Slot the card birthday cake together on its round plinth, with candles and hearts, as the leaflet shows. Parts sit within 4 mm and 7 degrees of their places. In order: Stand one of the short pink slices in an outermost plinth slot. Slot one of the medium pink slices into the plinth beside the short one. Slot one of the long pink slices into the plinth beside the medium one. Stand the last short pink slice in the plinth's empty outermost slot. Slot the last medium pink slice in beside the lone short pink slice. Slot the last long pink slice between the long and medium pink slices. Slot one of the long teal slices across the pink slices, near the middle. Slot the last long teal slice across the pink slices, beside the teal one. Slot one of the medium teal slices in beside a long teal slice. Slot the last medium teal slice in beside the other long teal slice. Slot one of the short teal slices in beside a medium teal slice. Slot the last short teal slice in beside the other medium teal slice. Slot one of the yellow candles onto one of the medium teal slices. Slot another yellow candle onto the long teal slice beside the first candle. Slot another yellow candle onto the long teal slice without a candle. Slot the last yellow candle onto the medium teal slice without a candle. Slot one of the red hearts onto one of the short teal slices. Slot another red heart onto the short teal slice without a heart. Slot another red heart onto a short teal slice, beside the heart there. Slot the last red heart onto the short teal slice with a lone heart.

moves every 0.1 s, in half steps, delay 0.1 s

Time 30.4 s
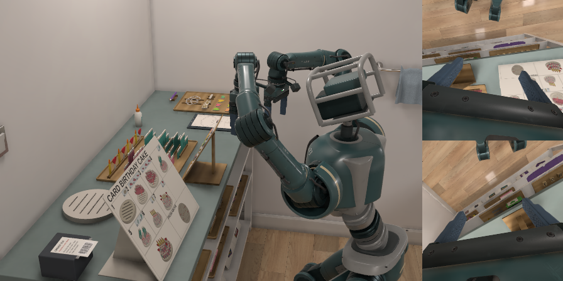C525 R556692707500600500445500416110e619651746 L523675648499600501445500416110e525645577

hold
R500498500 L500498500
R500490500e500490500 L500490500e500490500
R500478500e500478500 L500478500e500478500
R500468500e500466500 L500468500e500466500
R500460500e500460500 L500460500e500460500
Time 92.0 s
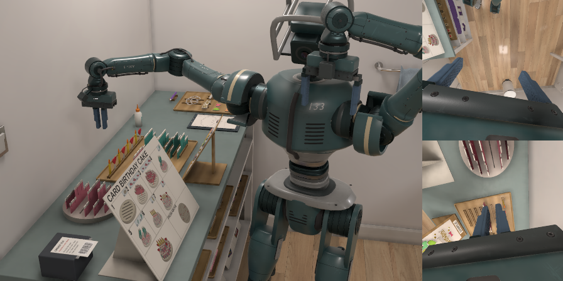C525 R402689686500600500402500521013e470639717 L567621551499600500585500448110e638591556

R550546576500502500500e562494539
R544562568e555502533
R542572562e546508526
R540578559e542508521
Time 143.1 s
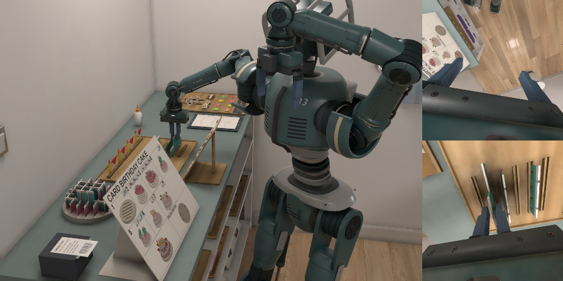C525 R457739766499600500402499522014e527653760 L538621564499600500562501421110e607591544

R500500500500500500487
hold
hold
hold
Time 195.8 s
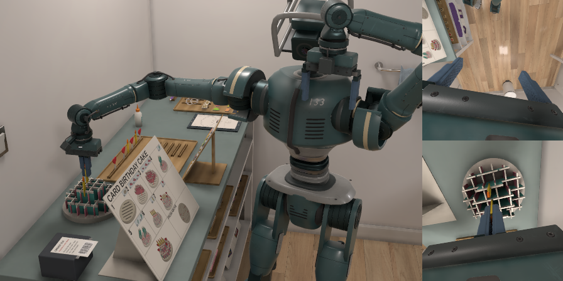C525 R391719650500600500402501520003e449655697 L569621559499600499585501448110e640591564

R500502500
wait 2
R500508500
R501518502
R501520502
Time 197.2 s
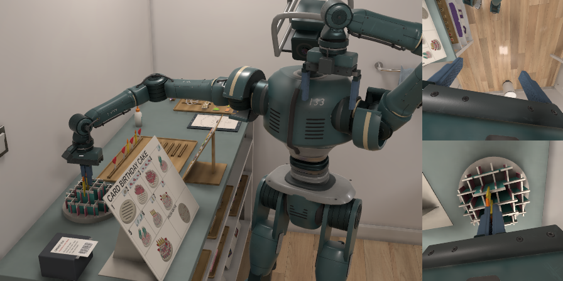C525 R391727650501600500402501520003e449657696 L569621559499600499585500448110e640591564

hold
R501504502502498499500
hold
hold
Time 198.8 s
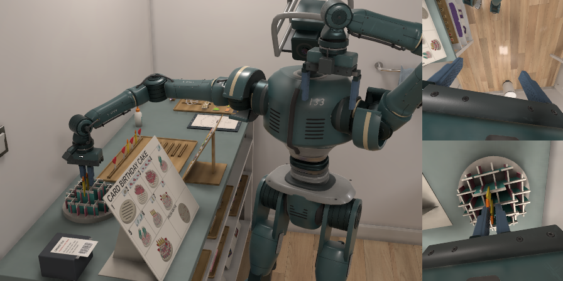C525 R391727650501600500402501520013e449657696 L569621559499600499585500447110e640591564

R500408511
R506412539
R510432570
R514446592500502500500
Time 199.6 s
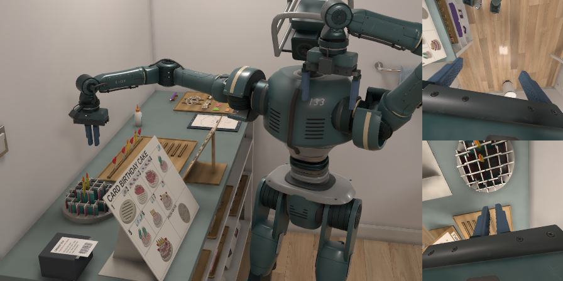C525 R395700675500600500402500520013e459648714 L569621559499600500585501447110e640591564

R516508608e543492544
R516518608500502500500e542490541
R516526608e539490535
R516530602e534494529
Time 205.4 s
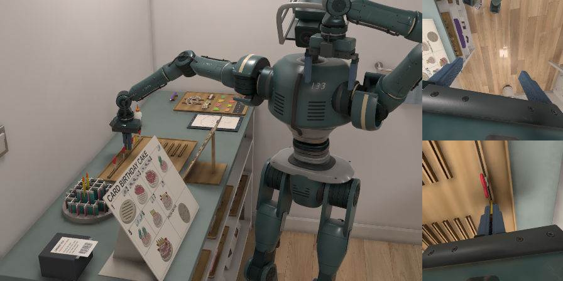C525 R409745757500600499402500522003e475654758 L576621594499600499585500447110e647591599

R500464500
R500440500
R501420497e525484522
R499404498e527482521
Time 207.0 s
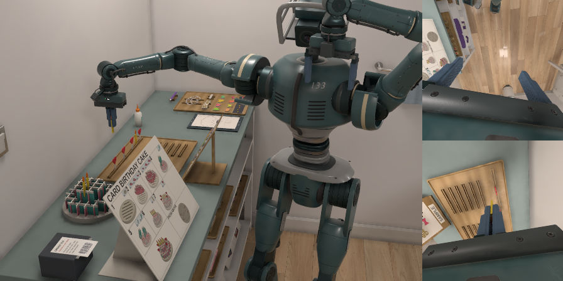C525 R402703712500600499402500521003e467648750 L576621594499600499585500447110e647591599

R481502391
R481500391
R484500392
R484500392
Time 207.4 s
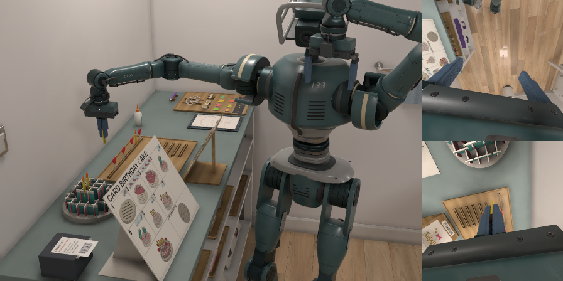C525 R399703692500600499402501521003e460652739 L576621594499600499585500447110e647591599

R483500390498498501500
R483504390
R483510394
R486532412
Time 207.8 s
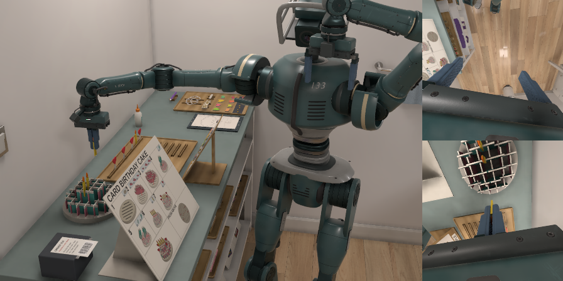C525 R395703668501600499402501520003e453656720 L576621594499600499585500447110e647591599

R489556439
R494564470
R498554490
R500534500
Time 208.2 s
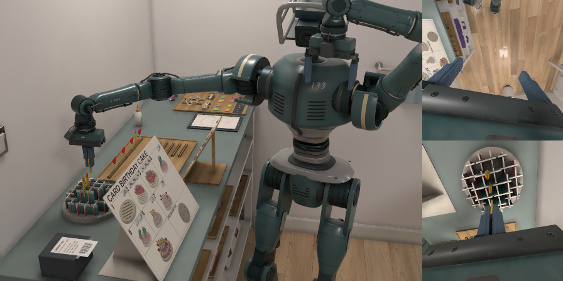C525 R393715657501600499402501520003e451660705 L576621594499600499585500447110e647591599

R500518500
R500510500
R500508500
hold
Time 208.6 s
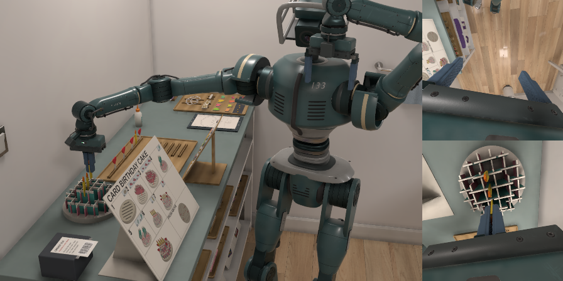C525 R393719657500600499402501520003e451662705 L576621594499600499585501447110e647591599

R500502500
hold
hold
R498510501501498502500
R498518501
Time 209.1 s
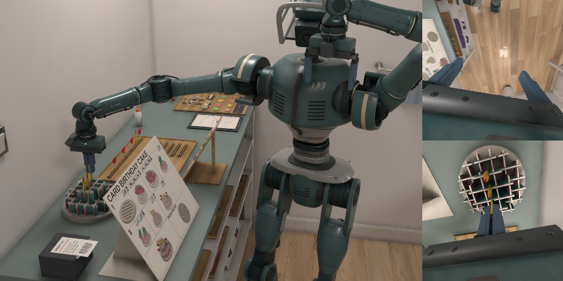C525 R393719657500600499402500520003e451662705 L576621594499600499585500447110e647591599

R498520501
R498518501
R500516500
R501516502
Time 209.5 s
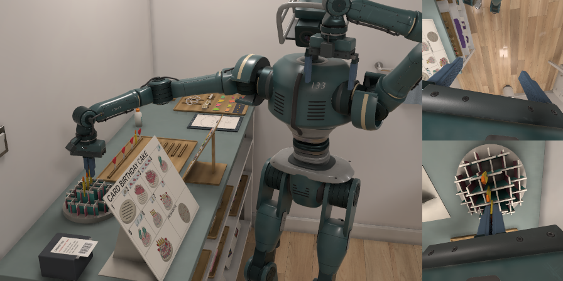C525 R393723657500600499402500519003e452663705 L576621594499600499585500447110e647591599

R501516502
R500516500
R500516500
R500514500
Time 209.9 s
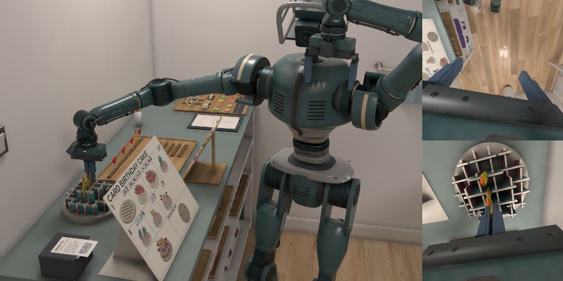C525 R393727657500600499402500519003e452664705 L576621594499600499585500447110e647591599

R500508500
hold
hold
R500502500
hold
hold
hold
R500500500
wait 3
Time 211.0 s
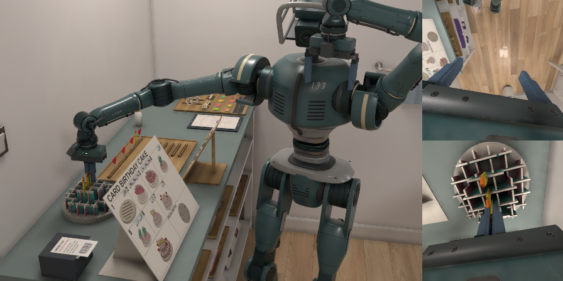C525 R393728657500600499402500519003e452665704 L576621594499600499585501447110e647591599

R500500500500500500510
hold
hold
hold
hold
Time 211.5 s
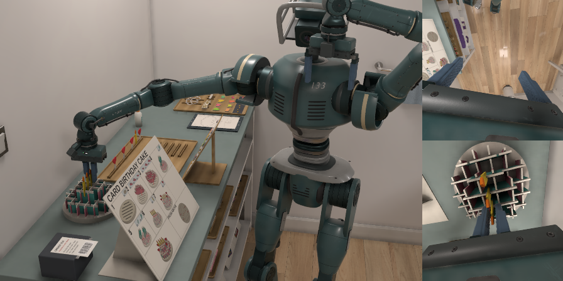C525 R393728657500600499402500519013e452665704 L576621594499600499585500447110e647591599

R500486500
R500464500
R499434503
R500410509
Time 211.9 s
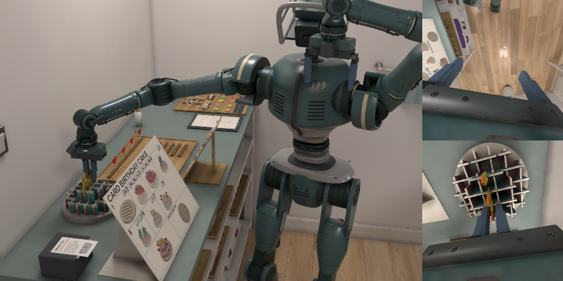C525 R393723657499600499402500519013e451662706 L576621594499600499585500447110e647591599

R505408533
R512422567501502497500
R517440589
R518448597
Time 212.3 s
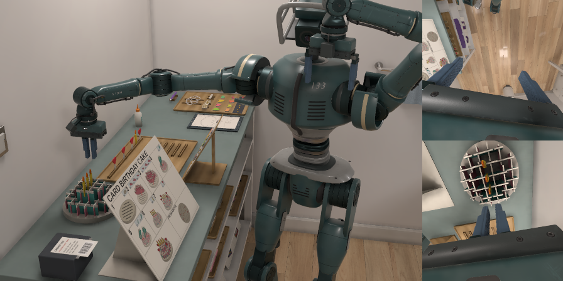C525 R394706664500600499402500520013e452657713 L576621594499600500585501447110e647591599

R517450599
R517450599
R518454601
R518458601
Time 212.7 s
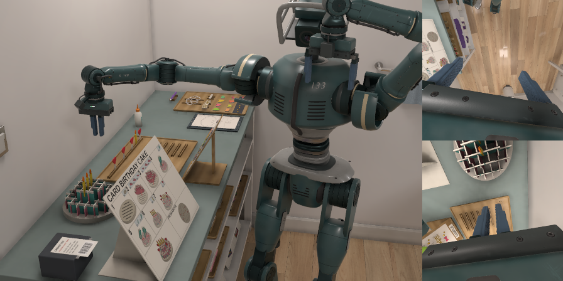C525 R398695686500600499402500520013e457653732 L576621594499600500585501447110e647591599

R519466605
R520474607502502499500
R521486609
R520494611e544488557
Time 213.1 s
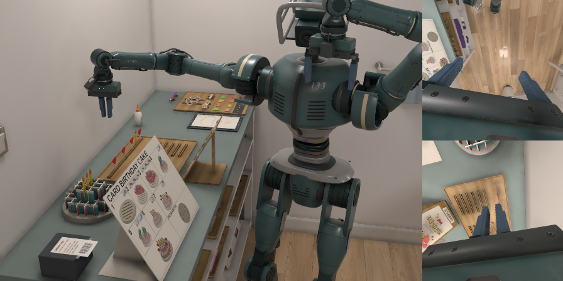C525 R402687708500600500402500521013e465649747 L576621594499600500585501447110e647591599

R520506611e547494554
R519516609e544494546
R518524608e547490543
R520532607e545498539
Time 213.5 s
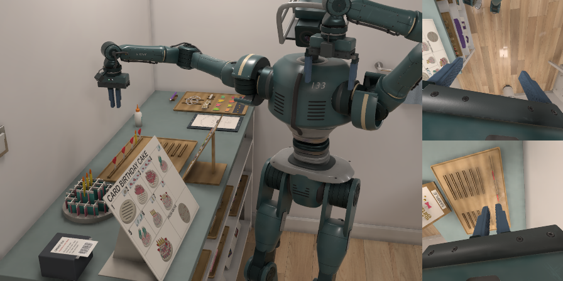C525 R406688732500600500402500521013e475647759 L576621594499600500585501448110e647591599

R518540603500502500500
R518546603
R518546601
R520548601502500499500
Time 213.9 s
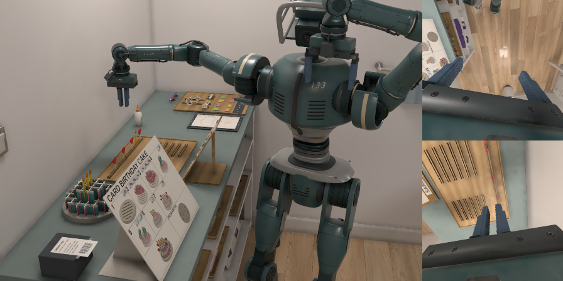C525 R410697755500600500402500522013e484646766 L576621595499600499585500447110e648591599

R518556592e514516512
R515566585e508526508
R510582563
R506596534
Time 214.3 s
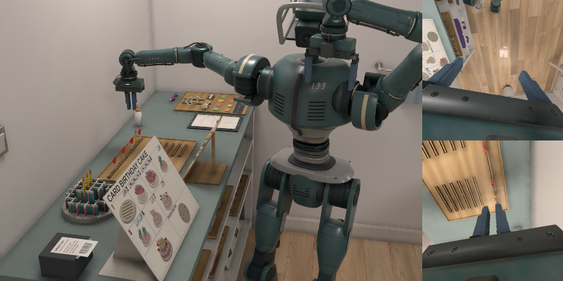C525 R413709775501600500402501522013e488649769 L576621594499600500585501448110e647591599

R503590512
R502572504
R500546500
R500526500
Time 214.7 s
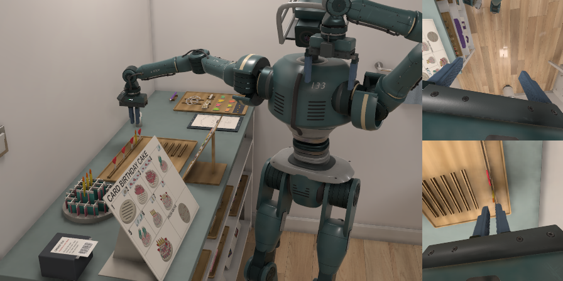C525 R414728780500600500402500522013e486655768 L576621594499600499585501447110e647591599

R500512500
hold
hold
R500500500
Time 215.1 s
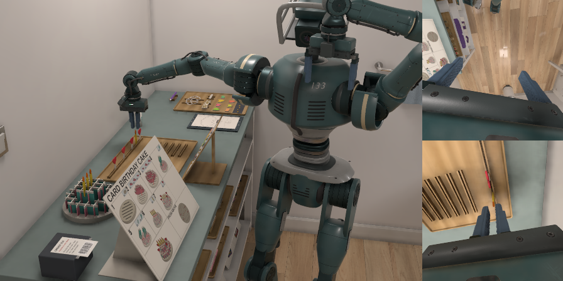C525 R414731780500600500402500522013e486656767 L576621594499600499585501447110e647591599

R500508500
R498520501498502501500
R498536501
R499546503e492528491
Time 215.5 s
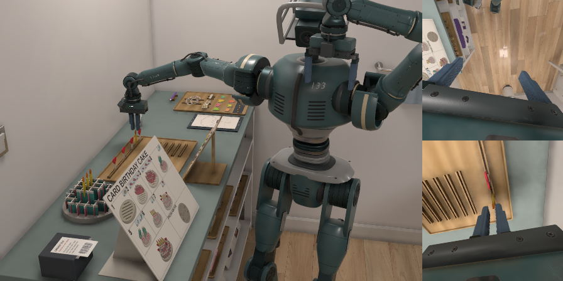C525 R414736780500600500403500523013e485658766 L576621594499600499585501447110e647591599

R500546500
R499540498
R500528500
R500518500
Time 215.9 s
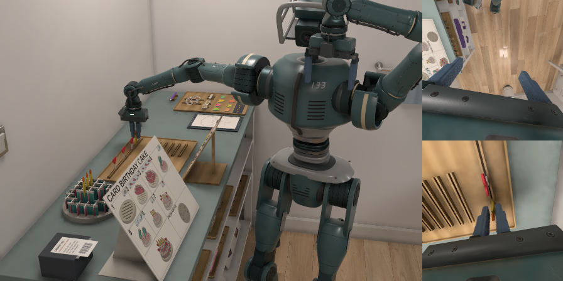C525 R414744780500600500403500523013e483662764 L576621594499600499585500447110e647591599

hold
R500502500
hold
R500500500500500500487
hold
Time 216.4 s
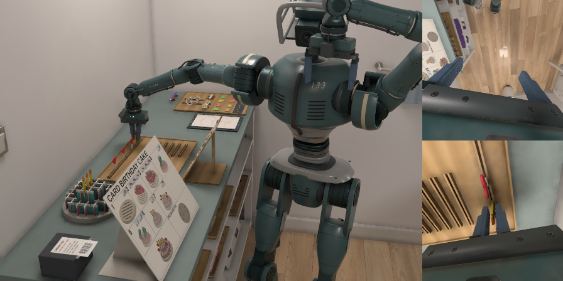C525 R414745780500600500403500523013e482664764 L576621594499600499585501447110e647591599

hold
hold
hold
hold
R500484500
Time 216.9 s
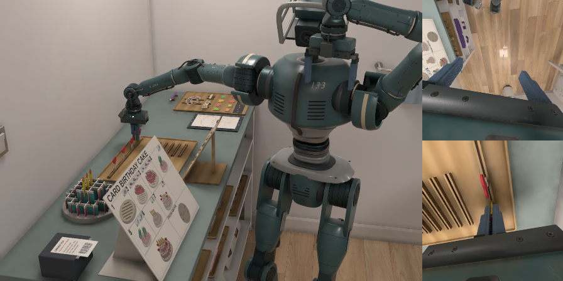C525 R414745780500600500403500523003e482664764 L576621594499600499585500447110e647591599

R500466500
R501442502
R500424500
R500408500e518468516
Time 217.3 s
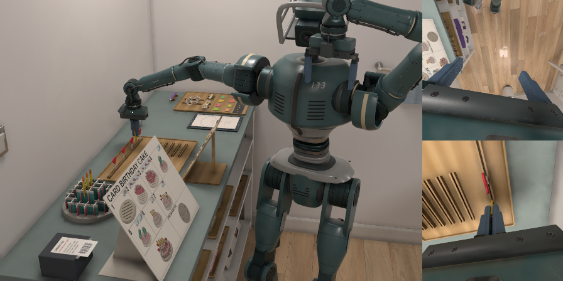C525 R414738780500600500403500523003e484660766 L576621594499600499585500447110e647591599

R499398498
R499392498
R499394492
R494414466
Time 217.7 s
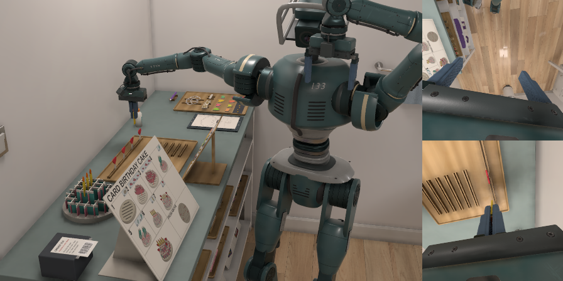C525 R414714780500600500403500522003e488649769 L576621594499600499585500447110e647591599

R487438436e494482496
R483466409e488494492
R480490398e479500487
R481502395e473504483
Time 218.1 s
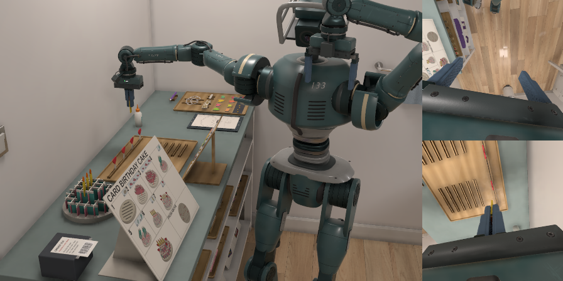C525 R412703768500600500403500522003e487647768 L576621594499600499585500447110e647591599

R482502392
R482500392498498501500
R480500393
R480500393
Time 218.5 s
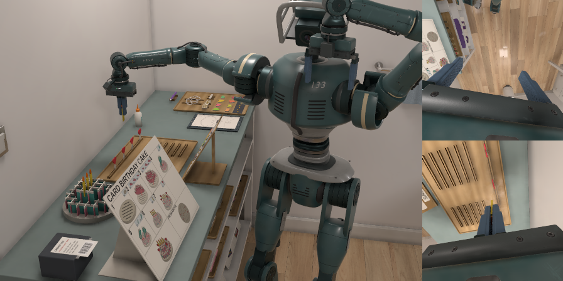C525 R408703745500600500402500522003e481647764 L576621594499600499585500447110e648591599

R482502392
R483502394e455514456
R481500395
R481500395500498500500
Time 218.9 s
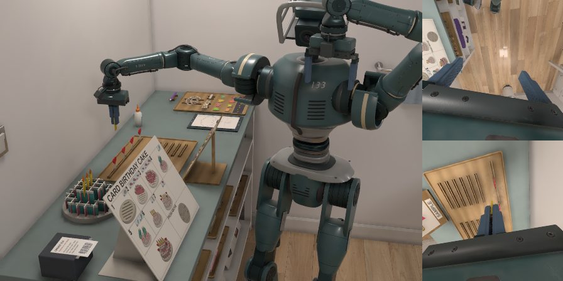C525 R404703722500600499402500522003e472648755 L576621594499600499585500448110e648591599

R481500395
R481500395
R481500395
R483500394
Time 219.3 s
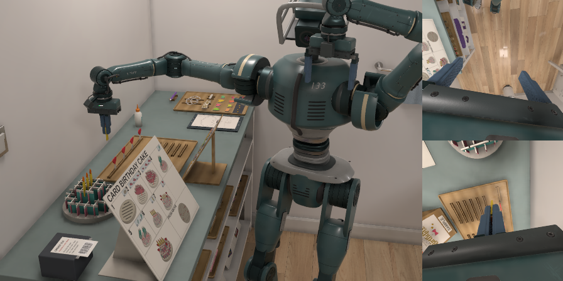C525 R400703699500600500402501521003e462651742 L576621594499600499585500447110e647591599

R483502394
R481504395e466506412
R482512399500498500500
R485536419
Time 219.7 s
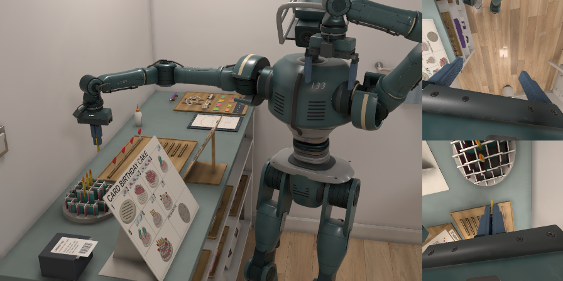C525 R396703676501600500402501521003e454654724 L576621594499600499585500447110e647591599

R490562448
R495562478
R498548494
R500530500
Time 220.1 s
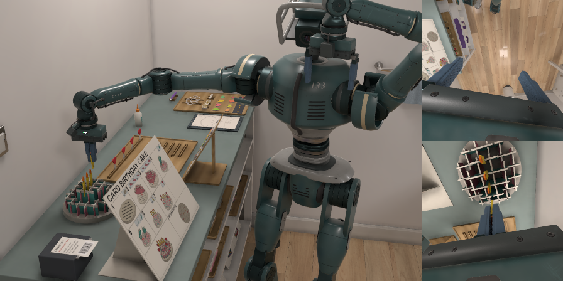C525 R394713663501600500402501520003e451657712 L576621594499600499585500447110e647591599

R500516500
R501510502
R500508500
hold
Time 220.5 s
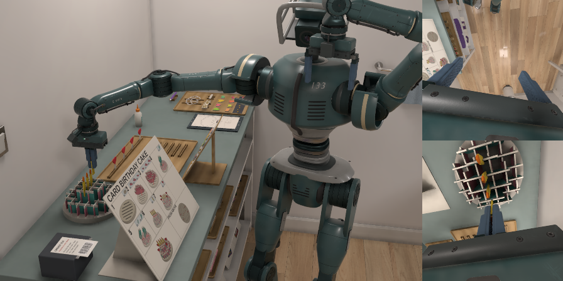C525 R394718663501600500402501520003e452659712 L576621594499600499585501447110e647591599

R500502500
hold
hold
R503508501501500502500
R504518500
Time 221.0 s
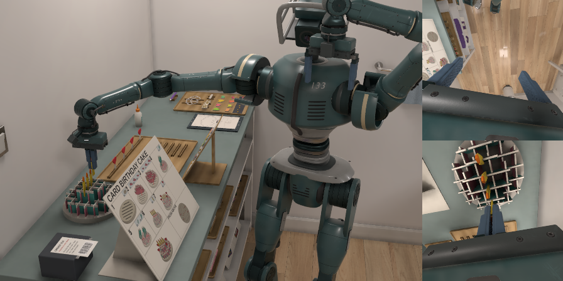C525 R394719663501600499402501520003e452659712 L576621594499600499585501447110e647591599

R503520501
R502518499
R500516500
R500516500
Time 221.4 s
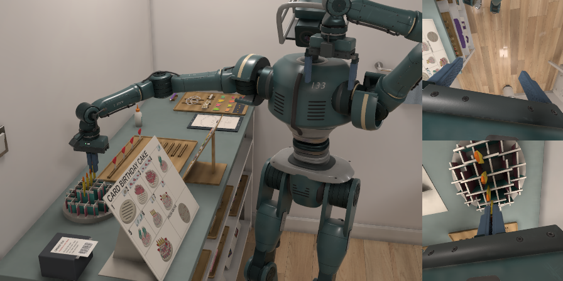C525 R394723663500600500402500520003e452660712 L576621594499600499585500447110e647591599

R500516500
R500516500
R500516500
R500514500
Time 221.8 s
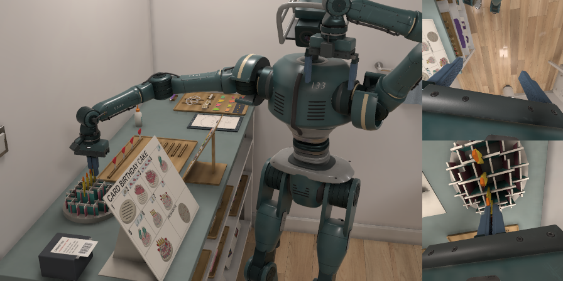C525 R394726663500600500402500520003e452661712 L576621594499600499585500447110e647591599

R500510500
hold
hold
hold
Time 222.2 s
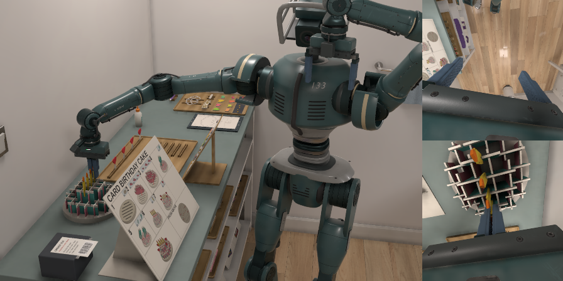C525 R394728663500600500402500520003e452662711 L576621594499600499585501447110e647591599

R500502500
hold
hold
hold
R500500500
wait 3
R500500500500500500510
hold
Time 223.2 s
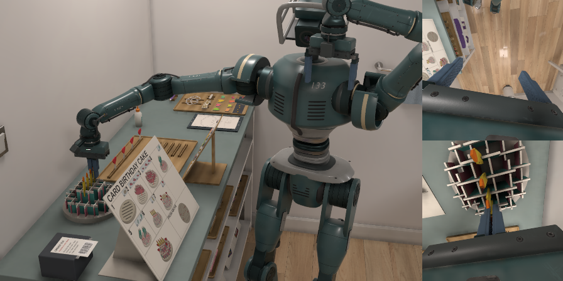C525 R394728663500600500402500520007e452662711 L576621594499600499585501447110e647591599

hold
hold
R500496500
R500474500
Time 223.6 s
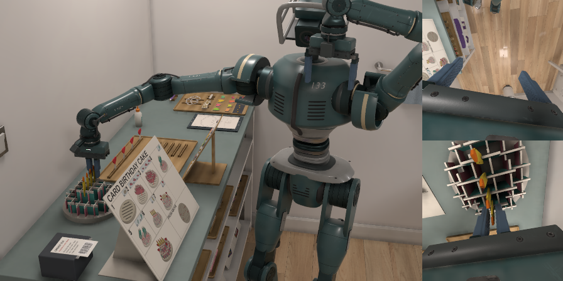C525 R394728663500600500402500520013e452662711 L576621594499600499585500447110e647591599

R499448503
R502422510
R506412524
R510430559
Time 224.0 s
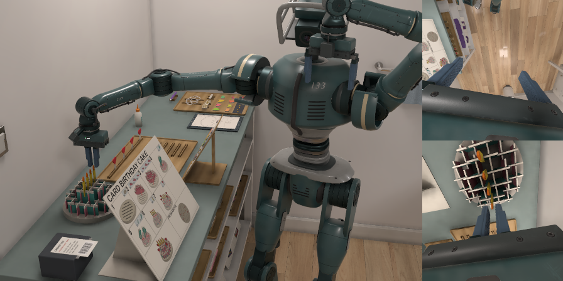C525 R395715665500600500402500520013e452658714 L576621594499600499585500447110e647591599

R513454590
R516470607
R519478609
R519482609
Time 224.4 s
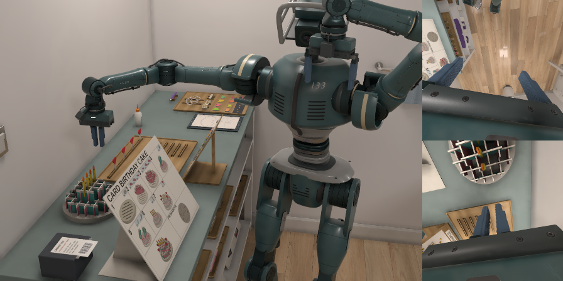C525 R398705684499600500402499520013e456654729 L576621595499600500585500447110e647591599

R517484610
R517488610
R518490612499502498500
R518496612e548490560
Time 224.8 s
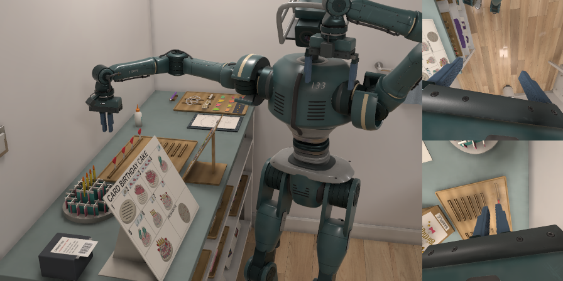C525 R401702708499600500402499520013e464650746 L576621594499600500585501447110e647591599

R518502612
R519508609
R517512610
R517514610e539498535
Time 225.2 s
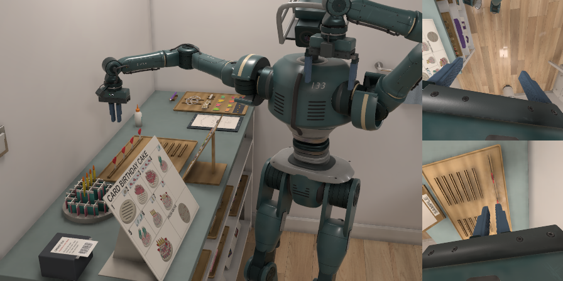C525 R405703732500600499402500521013e475647758 L576621594499600500585501447110e647591599

R517518610
R519522609502502499500
R517528606
R515548589
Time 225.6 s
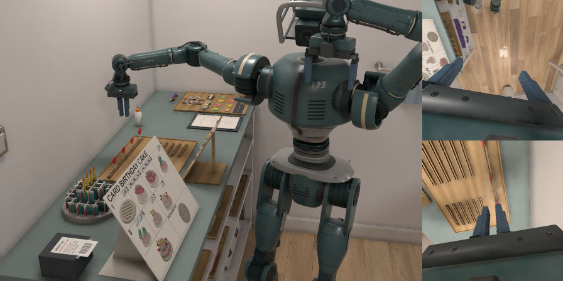C525 R409708759500600500402500522013e484646766 L576621594499600499585500447110e648591599

R510574570
R506594539e497530499
R502598514e489534494
R501584502
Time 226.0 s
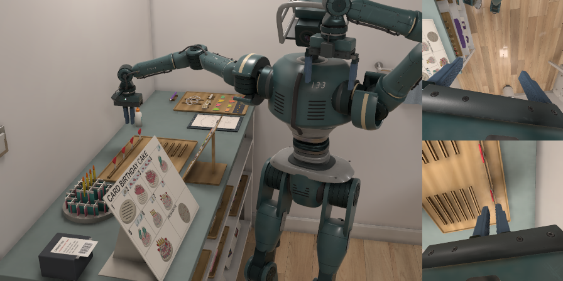C525 R411724768500600500402500522013e484650766 L576621594499600500585501448110e648591599

R500560500
R500534500
R500518500
hold
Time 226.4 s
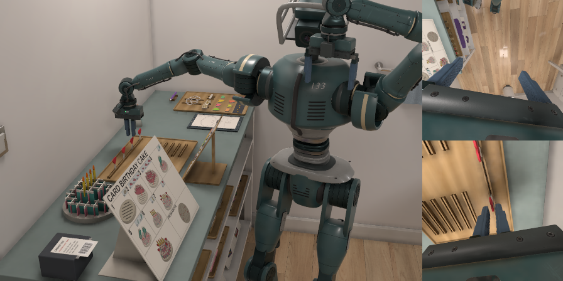C525 R411736769500600500402500522013e481654764 L576621594499600499585501447110e647591599

hold
R501500497
R504510498498500501500
R504520498
